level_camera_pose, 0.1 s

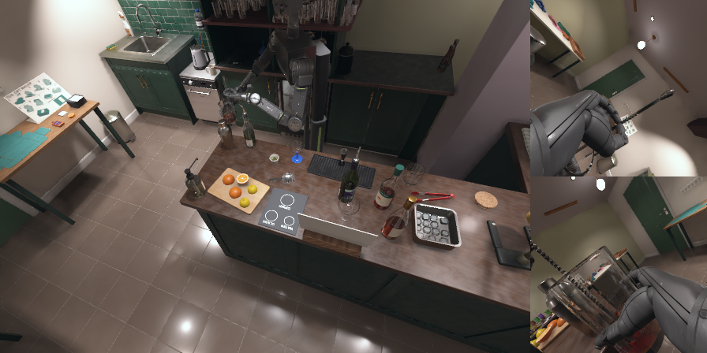R -360 1031 1387, 16 18 -97, -99 -3 -17, 81, tips 12 -9 103, 17 91 103, 2 90 106, -12 89 103, -23 88 85. L -338 861 1387, -65 -23 73, 75 -4 66, 0, tips 15 -33 90, 16 -46 91, 5 -38 54, -9 -36 47, -18 -35 43. Base. Camera 1141, -8 79 61, 99 10 0
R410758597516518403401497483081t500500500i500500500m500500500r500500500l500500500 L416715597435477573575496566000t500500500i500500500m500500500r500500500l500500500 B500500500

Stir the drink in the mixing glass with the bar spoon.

R410758597516518403401497483072t501536500i500473504m502481501r501487502 L411715592435477573575496566001t501496498i501504498
